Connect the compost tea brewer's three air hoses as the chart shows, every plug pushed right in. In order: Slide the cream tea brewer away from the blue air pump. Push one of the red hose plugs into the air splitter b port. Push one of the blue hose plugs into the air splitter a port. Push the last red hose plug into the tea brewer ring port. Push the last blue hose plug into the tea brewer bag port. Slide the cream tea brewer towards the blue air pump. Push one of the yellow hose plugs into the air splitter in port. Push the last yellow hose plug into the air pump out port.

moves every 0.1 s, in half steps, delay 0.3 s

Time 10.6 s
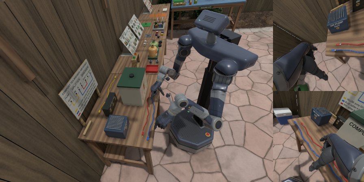C545 R512734454512594468407500464071t515488623i515605624m506543574r490540566l479539560e562739530 L513716373500600500593500536072t515512623i515394624m506456575r490460566l478461560e594717372

B532542497
B529539497
B527536497
B525533497
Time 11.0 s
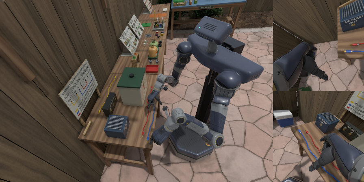C545 R504734429512594468406500465071t515488623i515605624m506543574r490540566l479539560e555739504 L504716349500600500594500535072t515512623i515394624m506456575r490460566l478461560e585717346

B522530498
B520526498
B517522498
B514519499
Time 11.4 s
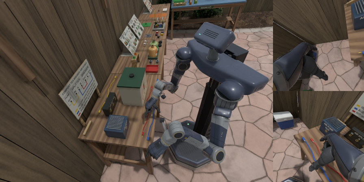C545 R498734411512594468406500466071t515488623i515605624m506543574r490540566l479539560e550739485 L498716330500600500594500534072t515512623i515394624m506456575r490460566l478461560e579717327

B511515499
B508511499
B505506500
B502503500
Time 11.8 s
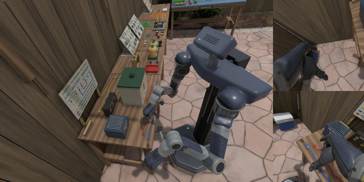C545 R494734399512594468406500467071t515488623i515605624m506543574r490540566l479539560e546739473 L493716318500600500594500534072t515512623i515394624m506456575r490460566l478461560e574717315

hold
hold
hold
hold
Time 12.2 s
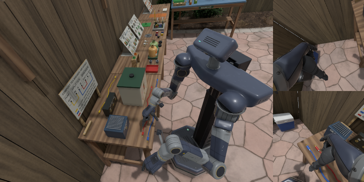C545 R493734395511594468406500467071t515488623i515605624m506543574r490540566l479539560e545739469 L492716314500600500594500533072t515512623i515394624m506456575r490460566l478461560e573717311

hold
hold
hold
hold
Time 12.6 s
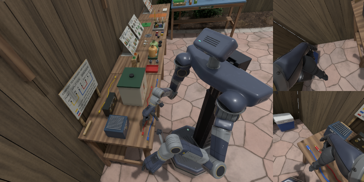C545 R493734395511594468406500467071t515488623i515605624m506543574r490540566l479539560e545739469 L492715315500600500594500533072t515512623i515394624m506456575r490460566l478461560e573717311

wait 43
Rt500501500i500498501 L502498504t500499500i500501500
R496498507499504502500t500509502i500485502 L501500510499502502500t500491502i500509502
R490498513499508502500t500512501i500483499 L497504520498506503500t500488501i500512501
R482496522498512503500t500514500i500487497 L494506534495512504500t500486499i500515496
R473494528499516506500t500511495i500490487 L493510547495516504500t500489495i500512492
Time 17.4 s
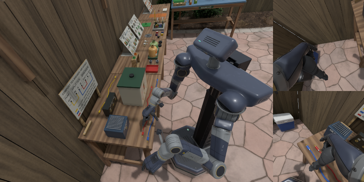C545 R493734395511594468406500467070t515489623i515604624m506543574r490540566l479539560e545739469 L492715315500600500594500533070t515511623i515396624m506456575r490460566l478461560e573717311

R464494536500522507500t500511489i501489484 L490514559494520506500t500489489i501514483
R455494543499526509500t500512484i501490487 L488516570492524509500t501488484i501511486
R448494550498530511500t501510487i502490494 L486520581493526512500t501489487i501510491
R443492555498534511500t501512492i501490499 L483522590492530514500t501488492i501510498e504520524
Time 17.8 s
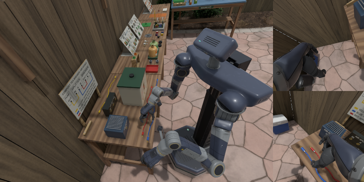C545 R487733400504594466403496477042t515506622i515582617m506543574r490540566l479539560e547739469 L490718323497600497597504524044t515494621i516415619m506456575r490460566l478461560e573719313

R442490556500536512500t501510497i501488500 L482522595493532515500t500490497i501512500e505518522
R441490555500536512500t501512499i500495500 L483522593493530515500t501489499i501510500
R441492555503534511500i501495500 L483524593496530514500i501505500
R442492556503534511500 L483524593496532514500t501495500i500503500
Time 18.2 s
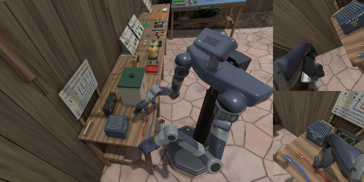C545 R475732412489593466401489502021t516520607i517569608m506543574r490540566l479539560e549740469 L486722341487599493599514502022t517480607i517430608m506456575r490460566l478461560e573723318

R443490555503536511500t500501500i500499500 L482524592497530517500i500501500
R442490554504536512500t500501498i501493497m500500499r500500499l500500499e467490512 L483522593497530517500t500500498i501507497m500500498r500500498l500500498e500512519
R441492555504536512500t500499500i500499500m500501500r500501500l501500500e464488513 L483522593500530516500t500501500i500501500m500500499r500500499l500500499e496506514
R442492556505536510500t501503499i501496499r500500499 L483524593500530516500t500497499i500504499
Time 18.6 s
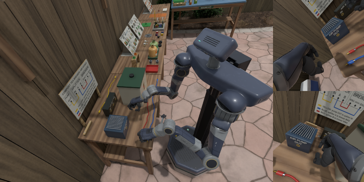C545 R460730424473592472406481528008t517530607i518563608m506543574r490540566l479539560e547739470 L481728362474596493595524478009t518470606i518437608m506457575r490460566l478461560e574727324

R449492549506532509500t501510496i501492496m500500498r500500497l500500498 L483524593502530515500t501490497i501507497m500500498r500500498l501499498
R453492542506528509500t500501500i499501500m500500501r500500501l499500500 L484524591502530515500t500499500i500499500m500500501r500500501l501500500
R462492535505524508500i499504502r500500501l500500501 L483522590504530516500i499496502l500500501
R471494529503518507500 L483522593504530516500t499504503i499494503
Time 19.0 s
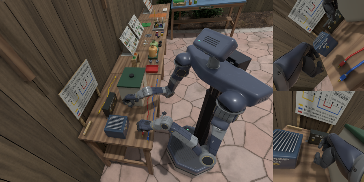C545 R446728437460590485419472551005t518531606i519560607m506544574r490540566l479539560e539737472 L476733383462593500583534456005t518469605i518441607m506457573r490460565l478461559e573729329

R480496521502512504500 L483524590505528515500l500500501e466488505
R487496513503508502500t500500501 L483524590507528516500e458482503
R494496506502506501500 L483522590507528516500
L483522590508530514500
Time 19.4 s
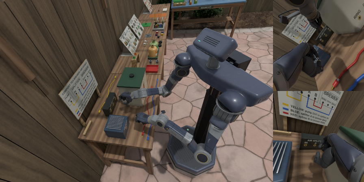C545 R437727445454589495430467563006t517532606i518562608m506544575r490540566l479539560e532734472 L471739407452587513565545438006t517468607i518438608m506457574r490460566l478461560e566728332

L482522592511530513500
L483522590512528512500
L483520581510524511500
L483518570510520511500
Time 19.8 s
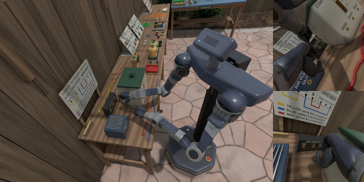C545 R436727446453588497432466565006t517532607i518562608m506544575r490540566l479539560e530733472 L468744426448581527547553429006t517468607i518438608m506457574r490460566l479461560e558724334

L486512557509518508500
L487506544506514506500
L493504531505510503500
L499502521503506502500
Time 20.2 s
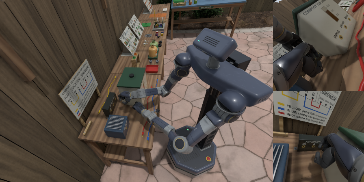C545 R436727446453588497432466565006t517532607i518562608m506544575r490540566l479539560e530733472 L464749444449575542529561426006t517468607i518438608m506457574r490460566l479461560e539709338

L501500510
L502500501502502501500
L503498499
hold
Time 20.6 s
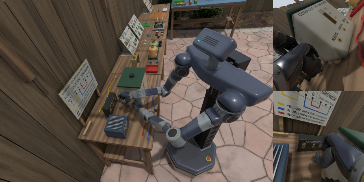C545 R436727446453588497432466565006t517532607i518562608m506544575r490540566l479539560e530733472 L462750451450572547523564426006t517468607i518438608m506457574r490460566l479461560e530699346

L503498499
hold
R504498498 L504498498
R505496499 L505496496
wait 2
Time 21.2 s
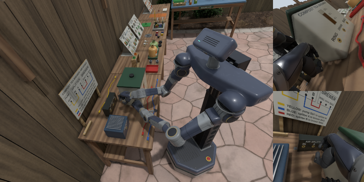C545 R436727446453588497432466565006t517532607i518562608m506544575r490540566l479539560e530733472 L462750451450572548522564427006t517468607i518438608m506457574r490460566l479461560e530698347

hold
R503506502 L504506505
R505514508500498500500 L505514510500498500500
R505520515 L505520515
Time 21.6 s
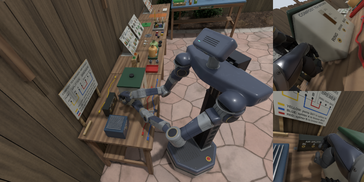C545 R437727446453588497432466565006t517532607i518562608m506544575r490540566l479539560e530733472 L462749450450572548522564427006t517468607i518438608m506457574r490460566l479461560e530698346

R506520518 L506522518
R506514513 L507514516
R504504512 L506504513
R505500515 L504498512
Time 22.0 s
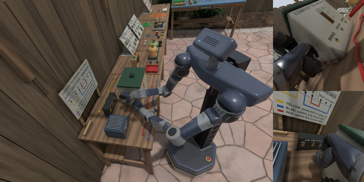C545 R437730448454589497431466564006t517532607i518562608m506544575r490540566l479539560e534735473 L463753453450572548523564427006t517468607i518438608m506457574r490460566l479461560e531701349

R505498519 L504498516
R504498524 L505498519
R505498531499500502500 L506498525
R504496540l500500499e513502510 L504500533i500498500
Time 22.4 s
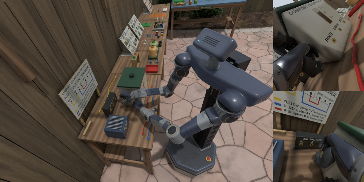C545 R438732451454589497431466564006t517532607i518562608m506544575r490540566l479539560e537736473 L463755456450572548523564427006t517468607i518439608m506457574r490460566l479461560e531703352

R503496549 L504500540496500500500i499496500
R502496555 L506500544
R503494560 L505502550i499493501
R504494563 L507500554i499492502
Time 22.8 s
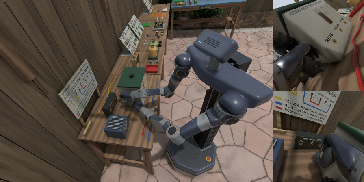C545 R438732451454589499430464562006t517532607i518562608m506544575r490540566l479539559e539737473 L463754457449570549523566429004t517468607i518442607m506457574r490460566l479461560e532704354

R504494566 L508500556i498491502
R506494567487502502500l499500501 L509500559i498490502
R508492568 L511500558488502500500i498490502
R508492564487500502500 L511498556i498489502
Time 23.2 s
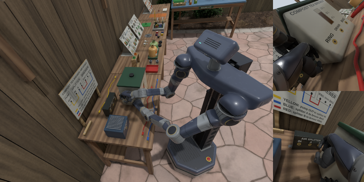C545 R437732454454589501430463561006t517532607i518562608m506544575r490540566l479539559e540737473 L462754459449569551523568430004t517468607i519442607m506457574r490460566l479461560e532704357

R506492562 L511498556
R507494558l499499500 L512498554i499490501
R505492557 L511496551
R507494558 L511496551488502500500
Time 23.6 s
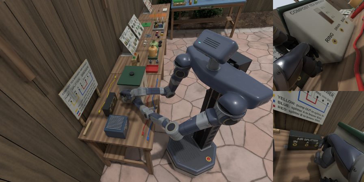C545 R437732459454589502431463563006t517532607i518562608m506544575r490540566l479539560e541737474 L463755464449569551522568430005t517468607i518439608m506457574r490460566l479461560e532704361

R508492561 L512496554i499490501
R506494562487500502500 L511496556
R505494564 L511494558488502500500
R507494565 L513496559
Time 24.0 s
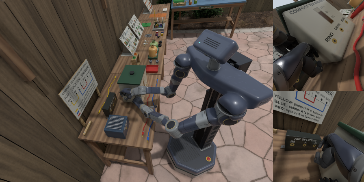C545 R437732462454589502431463562006t517532607i518562608m506544575r490540566l479539560e543738474 L462755467449569551522568430006t517468607i518439607m506457574r490460566l479461560e532704365

R508494564 L514494558i499490502
R509494559 L514494553488502500500
R507494558 L514494553
R507494558 L514494553i499492501
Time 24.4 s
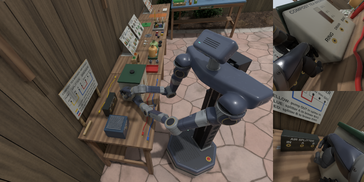C545 R437732467454589502432463563006t517532607i518562608m506544575r490540566l479539560e544738474 L462755471450570551522568430006t517468607i518437607m506457574r490460566l479461560e532703370

R508494561487500502500l499500501 L513494555
R508494564 L514494558490504501500
R508494564 L514494558
R509494562 L515494556i499493501
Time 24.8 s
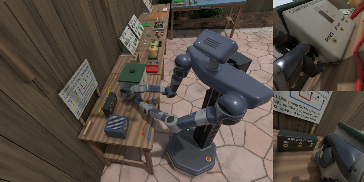C545 R437732470453588503432462563006t517532607i518562608m506544575r490540566l479539560e545738474 L462755474450570551523568430007t517468607i518437608m506457574r490460566l479461560e532703373

R509494562l499501500 L516496559
R509494562 L517496557
R509492559 L516494554
R509494555 L518496548i499494501
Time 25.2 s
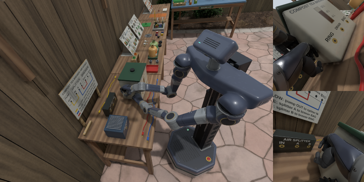C545 R437732473454589503433463564006t517532607i518562608m506544575r490540566l479539560e545738474 L462755477450569552522568430007t517468607i518437608m506457574r490460566l479461560e533702378

Rl499499500
hold
L518494536
L517494534488504500500
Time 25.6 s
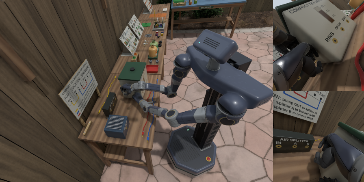C545 R437732476454589503433462564006t517532607i518562608m506544575r490540566l478540560e546738475 L462755480450569552522568430007t517468607i518437608m506457574r490460566l479461560e534702382

Li500495500
hold
Rt500494501i499506500 L517494529t500506500i499489499
L518492525492502502500i499488499
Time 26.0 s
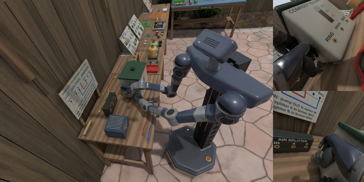C545 R437732478454589502433463564006t517532607i518562608m506544575r490540566l478539560e546738475 L462755481451570551522567429007t517468607i518437608m506457574r490460566l479461560e533701383

Rt500495500 L516488517i499487500
R509494536l500499500 L516480508i499488501
Rt500500499l500499500 L515474495e483488462
Rl500500499 L514474478493500500500e485494444
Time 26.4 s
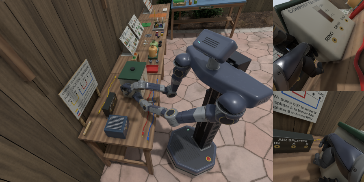C545 R437732478454589502433463564013t517527607i517567608m506544575r490540566l478539560e546738475 L462755481451571550522566428013t517473607i518434606m506457574r490460566l479461560e533701382

Rl500501500 L512472458492494498500i500498501e493512423
L514466443495492497500i500506500
R510492537487500502500 L519462441495492497500i501508500
R511492532 L521460442493490496500i501507500e565586446
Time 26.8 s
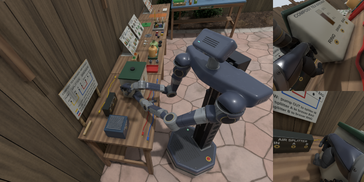C545 R437732478454589503433463564014t517526607i517568608m506544575r490540566l479539559e546738475 L464751477451573548522564426019t517474607i517423608m506457574r490460566l479461560e531700374

R511490528l499500500 L519460441493488496500e567574466
R509486520 L518460432492484493500i500502500
R508482507e494496510 L521464419492482490500
R512480488l499499500e493496508 L523468409493480489500
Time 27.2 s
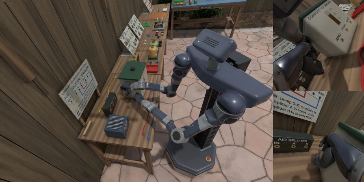C545 R437732478454589502433464564014t517526606i517568608m506544575r490540566l479539560e546738475 L467743462450576542530560426016t517474607i517431608m506457574r490460566l479461560e540716357

R514482469 L520474405494478487500
R515494444495496501500 L518484401493478484500
R516504428 L516492397494478482500
R523512423498496499500l501500500 L514494396496478484500
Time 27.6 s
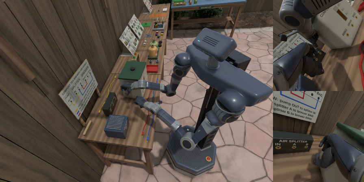C545 R439730476454589500434465566014t517526606i517568608m506544575r490540566l478539560e545737476 L471736443450581530544554428015t517474607i517432608m506457574r490460566l479461560e554727351

R533518419497494498500 L516492400496478484500
R541520417496494500500 L518492401496478484500
R546522413494490499500 L518492401499478483500
R547520411493488496500e518504490 L518492401500478481500
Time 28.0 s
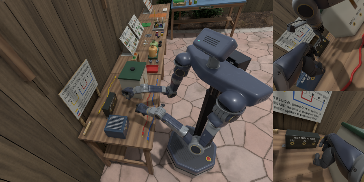C545 R443732460454589497431467565014t517526606i517568608m506544575r490540566l478539560e545738473 L474734419456588519562545436015t517474607i517432608m506457574r490460566l479461560e565732346

R548516410491484495500e510502495 L518492401500478481500
R547516411491482492500 L516492400501476482500
R546516413491480492500 L515492402501476482500
R546520416489476491500 L515492402503476483500e505494477
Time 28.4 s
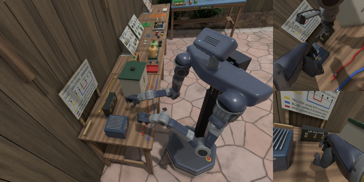C545 R453736440456589489426471561014t517526606i517568608m506544575r490540566l479539560e550740469 L478732395465593511578535448015t517474607i517432608m506457574r490460566l479461560e572735343

R545528418487474490500 L516492400503476483500
R543536421488474488500 L516492400503476483500
R540544423488474488500 L516490400505476484500
R535546430488474488500 L515492399508476484500
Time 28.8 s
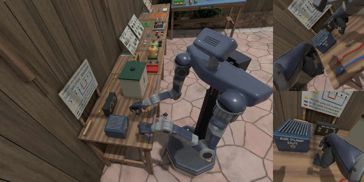C545 R463741420465590475415481549014t517526606i517568608m506544575r490540566l479539560e553740467 L482731372475597507590526465015t517474607i517432608m506457574r490460566l479461560e575735340

R533546443488476488500 L516492400508476484500
R526538453490480489500 L517492398507474485500
R520532463494484491500 L516490400508474486500e496482465
R516522474496488495500 L514492408508476486500e498478457
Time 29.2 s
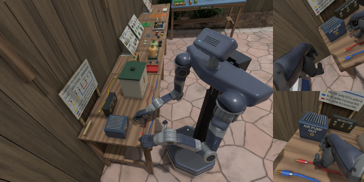C545 R472751403480590462406492532014t517526606i517568608m506544575r490540566l479539560e558741465 L486729349486599509597515484015t517474607i517432608m506457574r490460566l479461560e576734335

R512516484498492496500 L513492417507478488500e498480461
R507508492498496496500 L512494430507482492500
R503500499498498499500 L510494445506486494500
R501498503 L507494462503490495500
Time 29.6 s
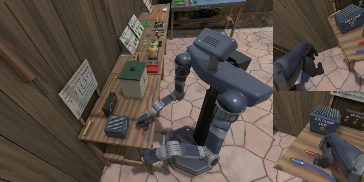C545 R476758395489589456402499522014t517526606i517568608m506544575r490540566l479539560e560741465 L489728328494599513600505504015t517474607i517432608m506457574r490460566l479461560e575730328

L505496477502492497500
L503498490
L502498497
hold
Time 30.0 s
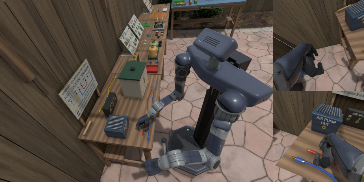C545 R477758395491589455402500521014t517526606i517568608m506544575r490540566l479539560e560741465 L491727317497598517599500514015t517474607i517432608m506457574r490460566l479461560e575727323

hold
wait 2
L501498505
R501500503 L500498507
hold
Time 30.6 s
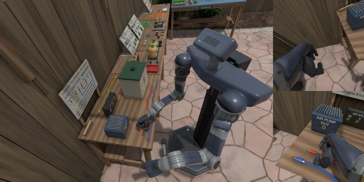C545 R477758395491589455402500521014t517526606i517568608m506544575r490540566l479539560e560741465 L491726316497598517599500515015t517474607i517432608m506457574r490460566l479461560e575727323

hold
hold
R502508501
R500520500
R501532498
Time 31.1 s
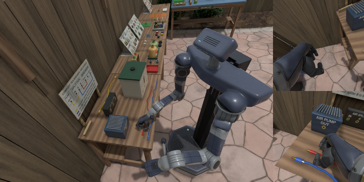C545 R477759395491589455402500521014t517526606i517568608m506544575r490540566l479539560e560741465 L491726316497598517599500515015t517474607i517432608m506457574r490460566l479461560e575727323

R501538498
R501534498
R500528500
R502520501
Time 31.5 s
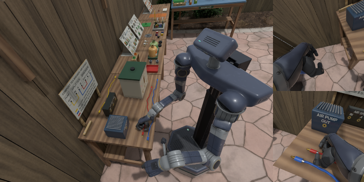C545 R477763394491589456402500521014t517526606i517568608m506544575r490540566l479539560e562741464 L491726316497598517599500515015t517474607i517432608m506457574r490460566l479461560e575727323

R501512503
R502512501
Rt498500500
hold
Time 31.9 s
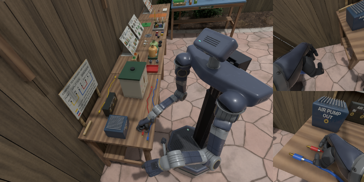C545 R476768394491589455402500520015t518526607i517568608m506544575r490540566l479539560e565741464 L491726316497598517599500515015t517474607i517432608m506457574r490460566l479461560e575727323

Rt497501500
Rt497502500i500498500
Rt499506500i501495500
Ri501495500
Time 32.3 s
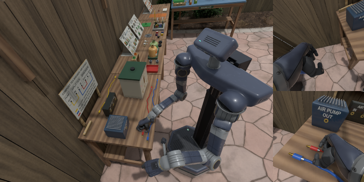C545 R476769394492589455402501520015t519526607i517568608m506544575r490540566l479539560e564741464 L491726316497598517599500515015t517474607i517432608m506457574r490460566l479461560e575727323

Ri501495500
Ri500495500
Ri500495500
Rt498500499i500495500
